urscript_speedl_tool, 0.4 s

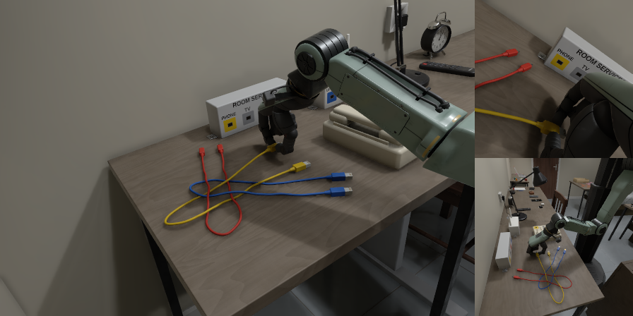R 45 399 688, -3 100 -2, -42 1 91, 2, tips 23 41 128, 25 70 130, 8 54 76, -14 51 68. Base. Camera 1172, -6 51 86, 99 11 0

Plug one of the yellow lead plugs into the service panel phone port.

speedl(in_tool([-0.008, 0.088, -0.013, 0.05, 0.00, -1.11]), a=5)
rq_move(255)
set_thumb([0.000, 0.000, 0.000])
set_index([0.000, 0.000, 0.000])
set_middle([0.000, 0.000, 0.000])
set_ring([0.000, 0.000, 0.000])
set_base([0.000, 0.000, 0.000])
